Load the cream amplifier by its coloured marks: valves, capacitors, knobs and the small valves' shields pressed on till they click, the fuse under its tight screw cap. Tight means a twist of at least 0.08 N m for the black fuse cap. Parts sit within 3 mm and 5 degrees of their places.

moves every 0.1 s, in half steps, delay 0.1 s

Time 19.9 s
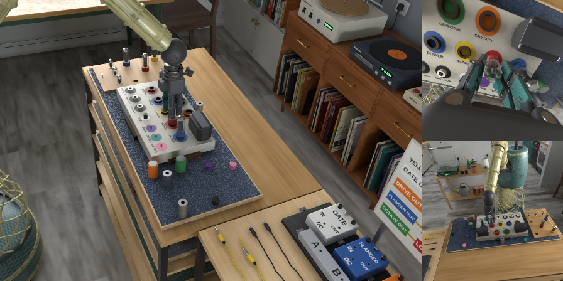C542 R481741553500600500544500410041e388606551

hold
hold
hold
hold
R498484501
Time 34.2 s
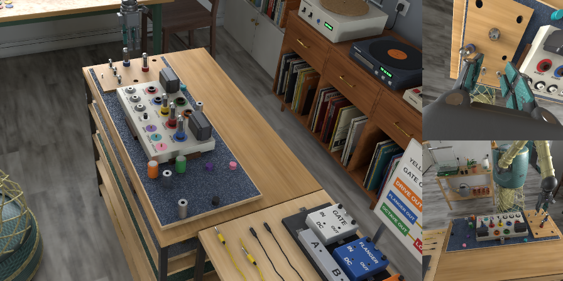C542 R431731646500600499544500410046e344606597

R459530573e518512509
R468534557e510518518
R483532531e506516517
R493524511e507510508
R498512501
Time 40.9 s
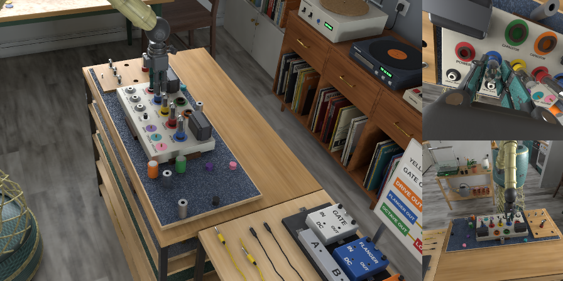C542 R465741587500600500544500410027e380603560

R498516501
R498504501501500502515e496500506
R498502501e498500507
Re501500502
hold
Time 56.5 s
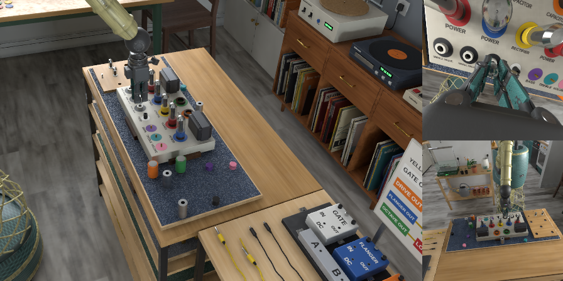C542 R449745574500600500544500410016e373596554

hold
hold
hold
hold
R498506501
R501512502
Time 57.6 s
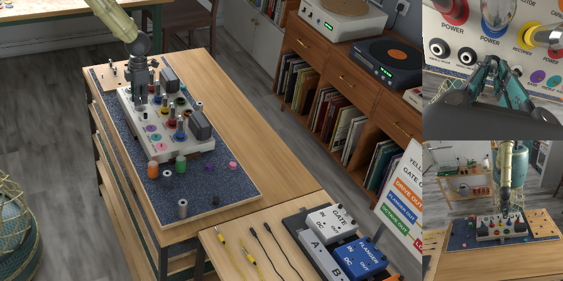C542 R449749574500600500544500410016e375598555

R501526502
R500524500
hold
hold
R501512502
R501504502500500500516
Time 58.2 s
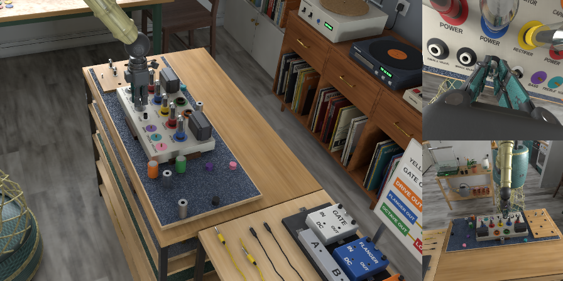C542 R449750574500600500544500410016e376598555

R500502500
hold
hold
hold
hold
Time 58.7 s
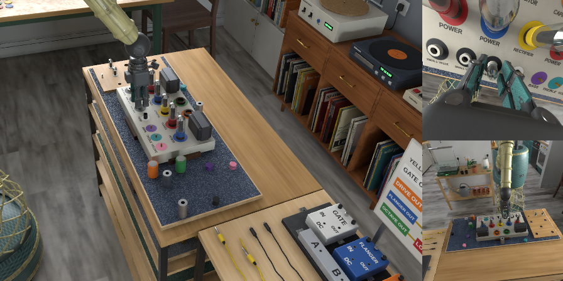C542 R449750574500600500544500410032e376598555

hold
R499484503
R499464503
R496438506
R491424511500500500503
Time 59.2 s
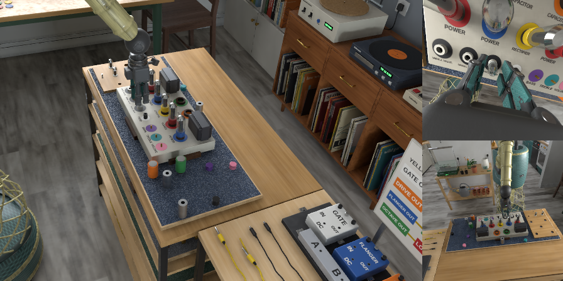C542 R449745574500600500544500410032e374597554

R479438537
R465466560
R459494579
R453512587e471508558
R450520590e473512559
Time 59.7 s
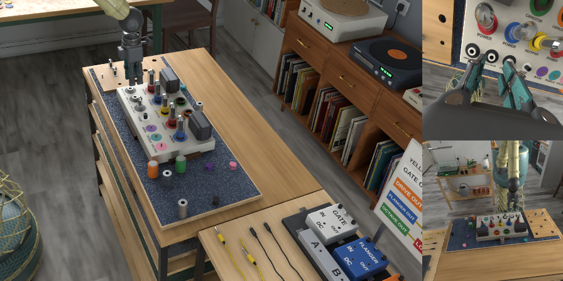C542 R441734589500600500544499410035e361591559

R450520590e474512555
R450518590e476512554
R450518590503500501500e473514553
R452520590
R452520590
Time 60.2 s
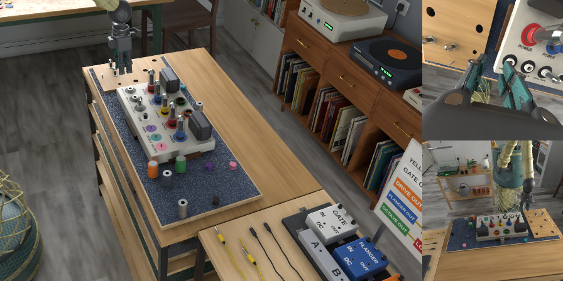C542 R428740614500600499544499410035e352595576

R452520590
R453522585
R459530573
R470534556
R485534530
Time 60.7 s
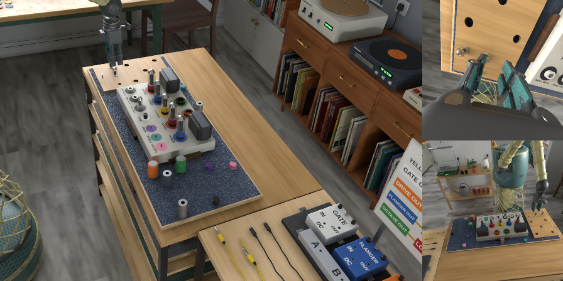C542 R415747636500600499544499410035e345601590

R496526508
R499514498
hold
hold
R499508498
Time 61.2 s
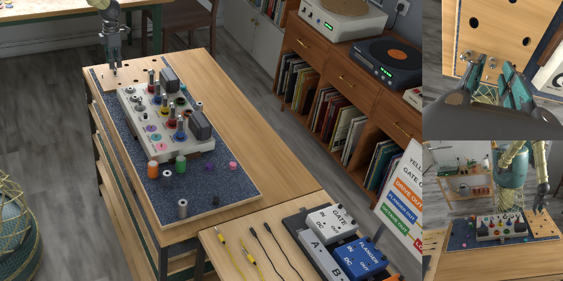C542 R414751638500600500544500410035e346604594

R499518496
R499534498
R500542500
R500538500
R500524500
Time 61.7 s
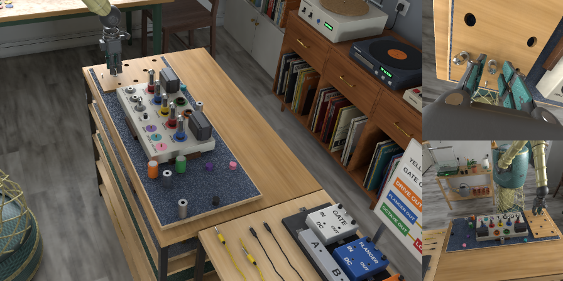C542 R414759638500600500544500410035e350607596

R497510499
R497502499
hold
R500500500500500500472
hold
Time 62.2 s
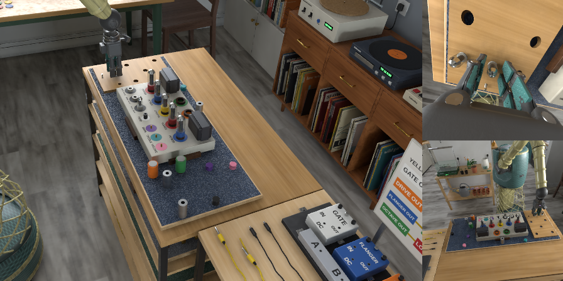C542 R414761638500600500544500410035e352609597

hold
hold
hold
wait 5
R499486498
R503470495
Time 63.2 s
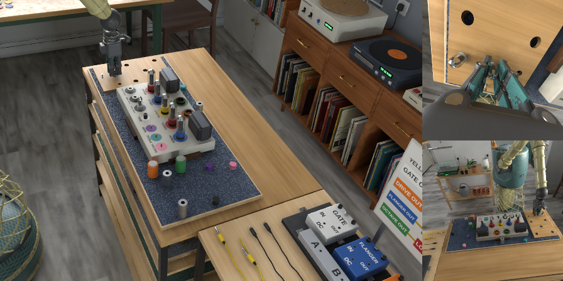C542 R414761638500600500544500410016e352609597

R514458472
R528456446
R541460427e511470452
R548464416
R549466412
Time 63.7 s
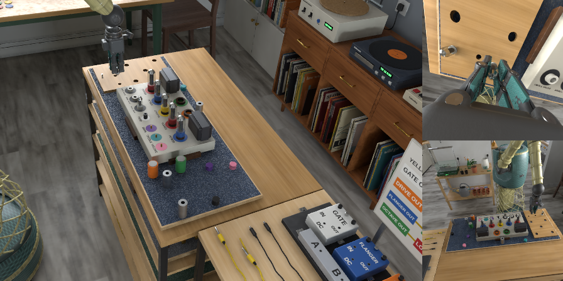C542 R420752627500600501544501410016e352602588

R551466411
R552468409
R552472409
R550476410
R547480415
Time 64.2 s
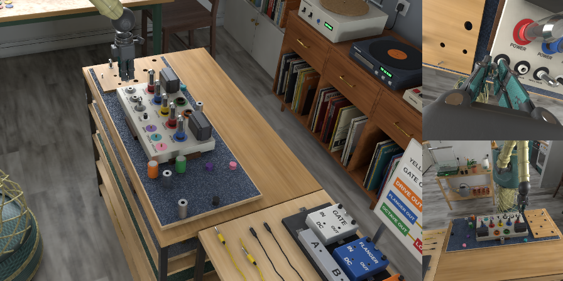C542 R434743603500600501544501410016e360596570

R537496433
R524512458
R513522481
R503522497
R498514501
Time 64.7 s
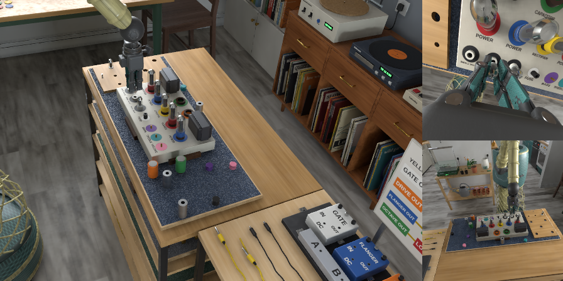C542 R443743587500600501544501410016e367595561

hold
hold
hold
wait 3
R501498502
hold
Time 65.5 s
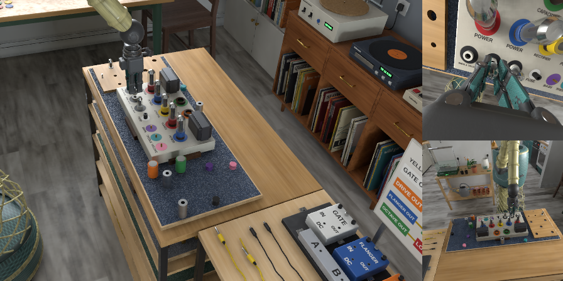C542 R443745587500600500544500410016e368596562

hold
hold
R498504501
R498510501
R498514501
R498516501
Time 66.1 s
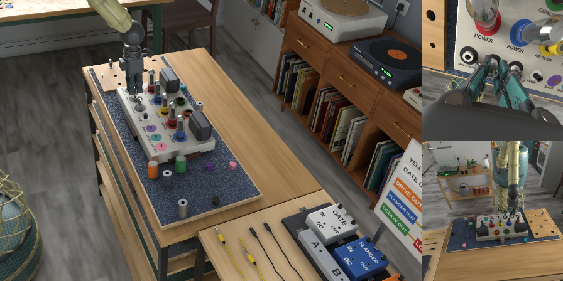C542 R443747587500600500544500410016e369597562

R498518501
R501524502
R501526502
R501528502
hold
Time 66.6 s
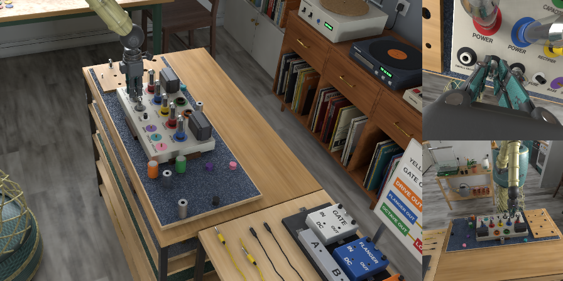C542 R443749587500600500544500410016e371598563

hold
R500512500
R500504500500500500516
R498502501
hold
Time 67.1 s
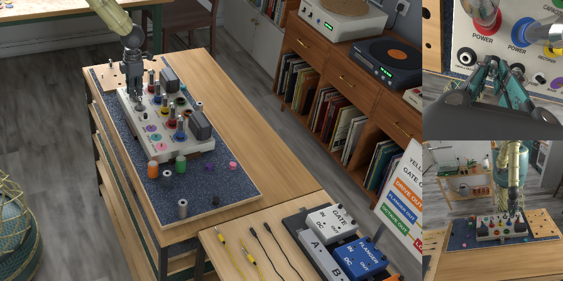C542 R443750587500600500544500410023e370598564

R500498500
hold
hold
hold
R498484501
R498464501
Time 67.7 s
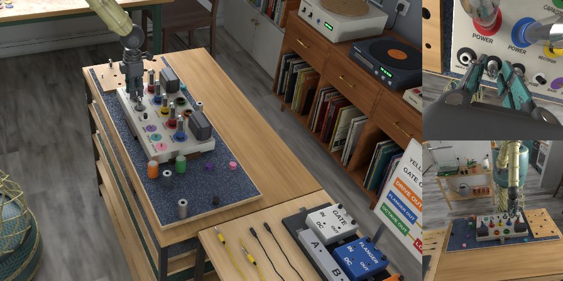C542 R443750587500600500544500410032e371598563

R496438506
R491422516500500500503e446472497
R479438539e446480514
R466466562e453492530
R457496580
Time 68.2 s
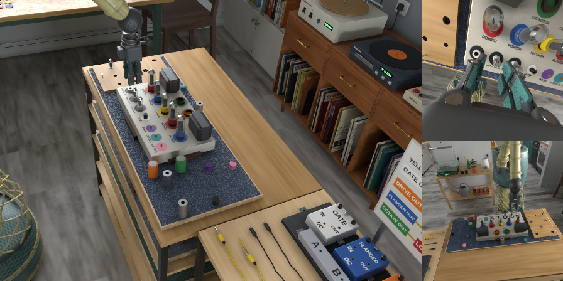C542 R440734591500600500544500410035e359592563

R452514590
R450520590
R451520592
R451518592
R450520590
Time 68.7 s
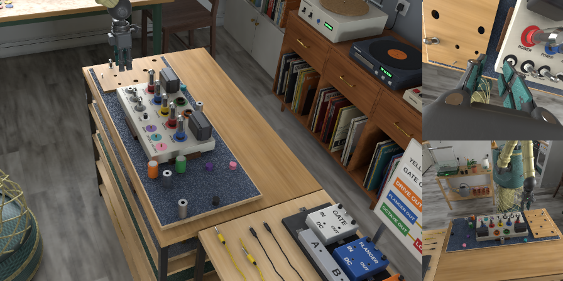C542 R428737615500600499544499410035e350595577

R450520590
R450520590
R450520590e469526553
R453522587e484522541
R460528575e506520525
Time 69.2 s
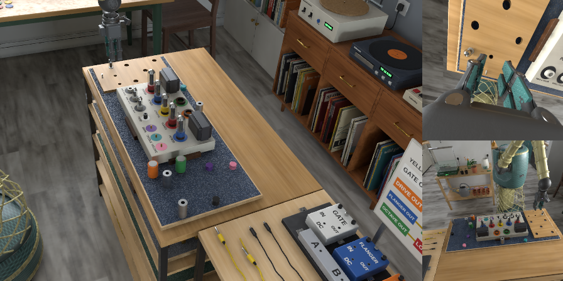C542 R414742640500600499544499410035e341601593

R470536556503500501500
R485534530
R495526510
R500512500
hold
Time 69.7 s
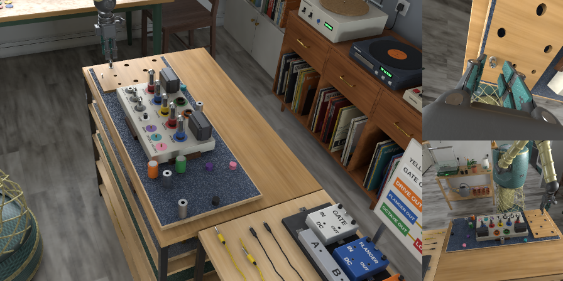C542 R407751653500600500544500410035e342607599

hold
R498500501
hold
hold
hold
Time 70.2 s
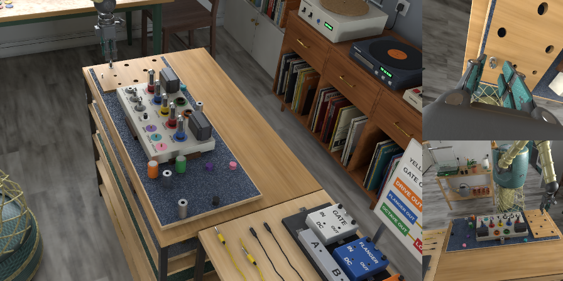C542 R407751653500600500544500410035e343607599

R499500498
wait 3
R500508500
R500520500
R500534500
R502542499
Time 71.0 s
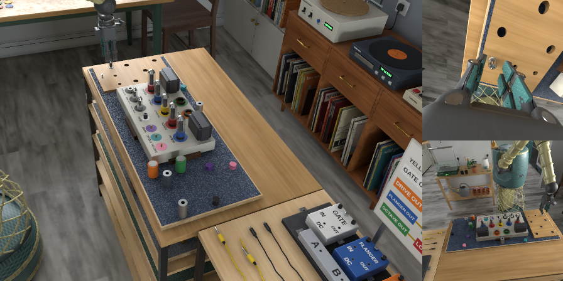C542 R407753653500600500544500410035e344608600

R502536499
R500526500
hold
R498502501
R497500499500500500472
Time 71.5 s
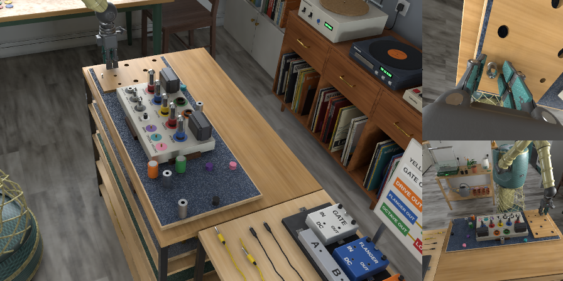C542 R407762653500600500544500410035e347612603

hold
hold
hold
hold
hold
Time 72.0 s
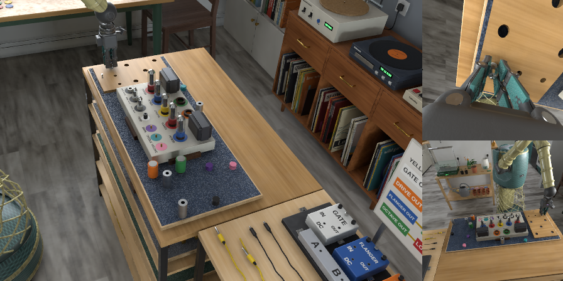C542 R407762653500600500544500410016e347612603

R500484500
R503466497
R515450474
R528446446
R540454423
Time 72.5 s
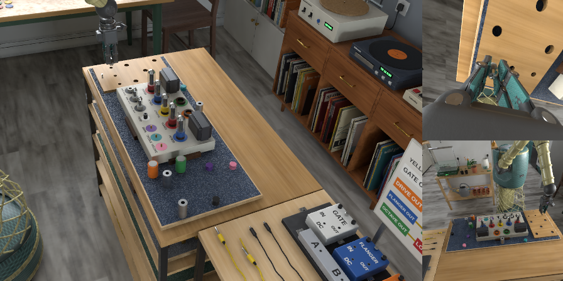C542 R409754649500600500544500410016e346608599

R549464412
R552472409
R552476409
R551480407e523480450
R551482407
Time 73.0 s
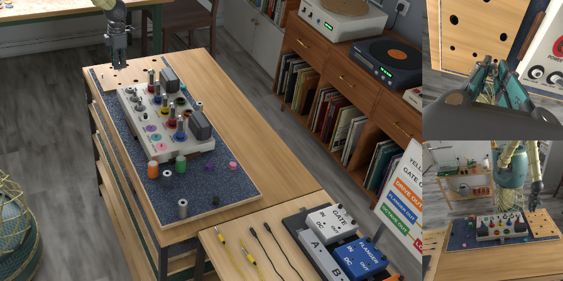C542 R423745624499600501544501410016e354599582

R551482407
R549486412
R538494430
R525504456
R510516480
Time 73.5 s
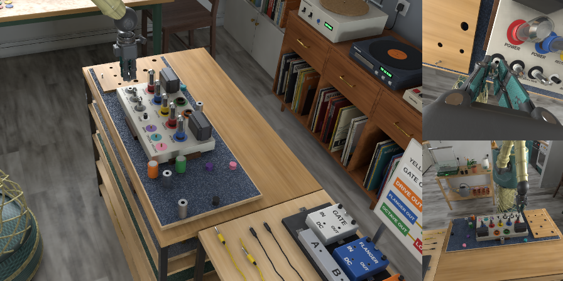C542 R435742602499600501544501410016e362595567

R501522496
R498514501
hold
hold
hold
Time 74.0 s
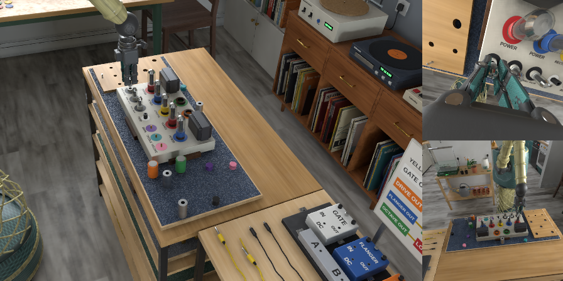C542 R436745600500600500544500410016e364596567

R501500502
hold
R501500502
hold
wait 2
R498504501
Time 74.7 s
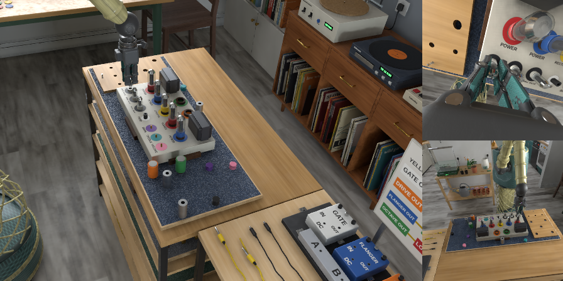C542 R436745601500600500544500410016e365597567

R498510501
R500514500
R500516500
R500518500
R501524502
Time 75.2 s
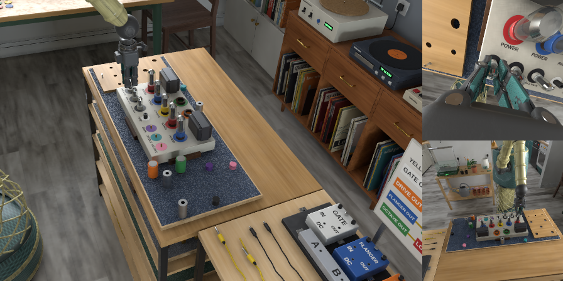C542 R436748601500600500544500410016e366598568

R501526502
R501526502
R501524502
hold
hold
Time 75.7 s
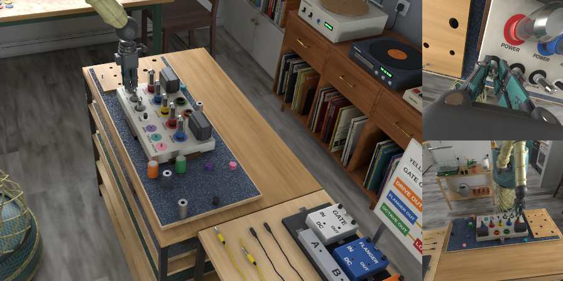C542 R436750601500600500544500410016e368599569

R501512502
R501504502500500500516
R501502502
hold
hold
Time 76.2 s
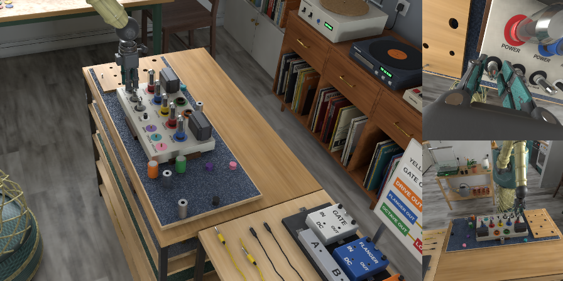C542 R436750601500600500544500410032e367599569

hold
hold
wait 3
R497498499
hold
hold
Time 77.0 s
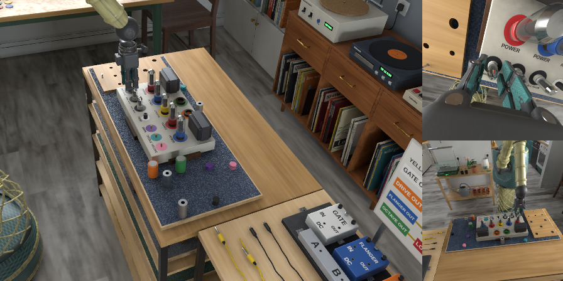C542 R436750601500600500544500410032e367599569

hold
R499484498
R499464496
R500436487
R504418475500500500518
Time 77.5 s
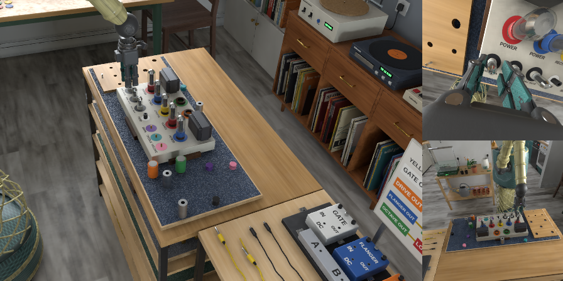C542 R436744600500600500544500410032e365597567

R511422450
R516440423
R521466406
R525486399
R525502397
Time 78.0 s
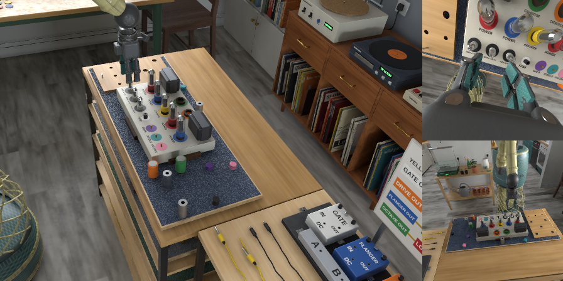C542 R440728581500600501544501410050e358588552

R525512397
R532514399
R536514399
R544516403
R549516408
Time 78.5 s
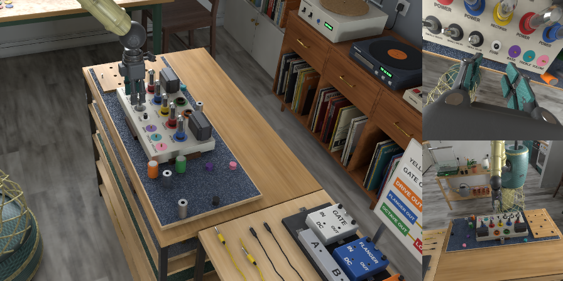C542 R449731553499600501544501410050e365588534

R555514412
R560514415
R568514418
R573514423
R576516426
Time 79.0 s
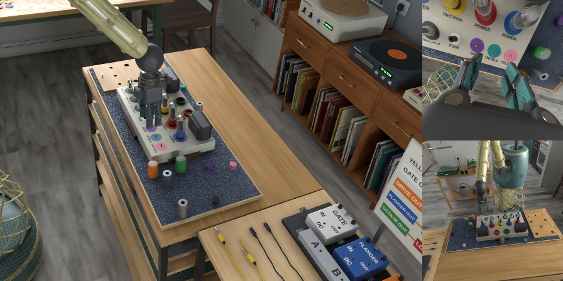C542 R466735529499600501544501410050e378594520

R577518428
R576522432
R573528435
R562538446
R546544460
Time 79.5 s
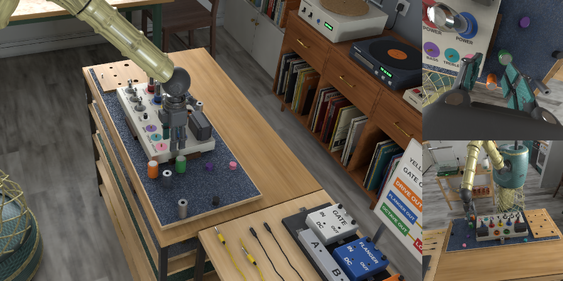C542 R487742510499600501544501410050e393606509

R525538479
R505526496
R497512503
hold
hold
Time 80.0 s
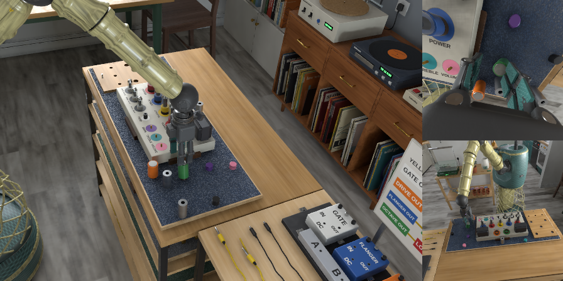C542 R492750506499600501544501410050e400613506

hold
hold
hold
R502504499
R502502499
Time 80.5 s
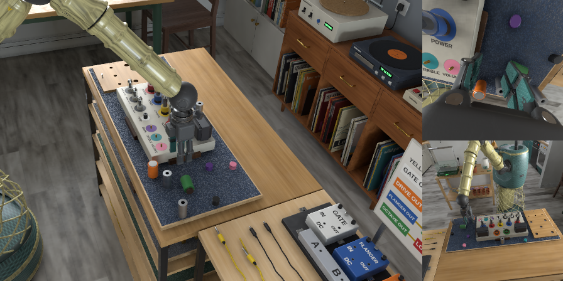C542 R492750506500600500544500410050e401613506

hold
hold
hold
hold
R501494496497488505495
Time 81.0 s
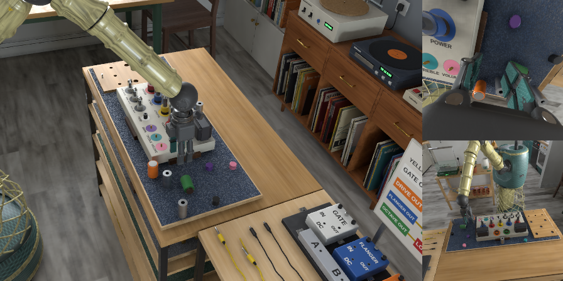C542 R492750506500600500544500410050e401613506

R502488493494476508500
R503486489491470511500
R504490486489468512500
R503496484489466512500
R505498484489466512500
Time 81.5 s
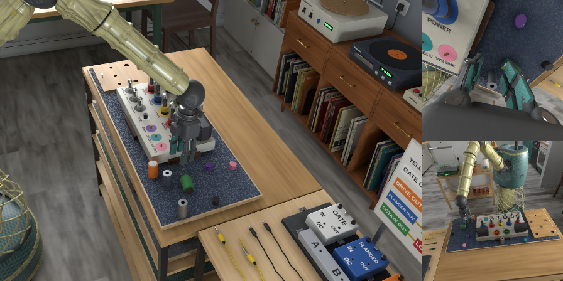C542 R493748503492599492565500424045e403615506

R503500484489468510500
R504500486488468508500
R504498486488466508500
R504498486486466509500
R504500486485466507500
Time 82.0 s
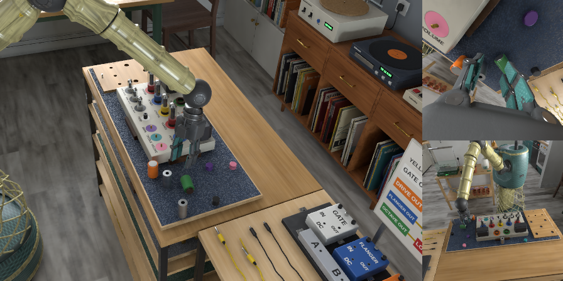C542 R494748499487597478586500449045e406618508

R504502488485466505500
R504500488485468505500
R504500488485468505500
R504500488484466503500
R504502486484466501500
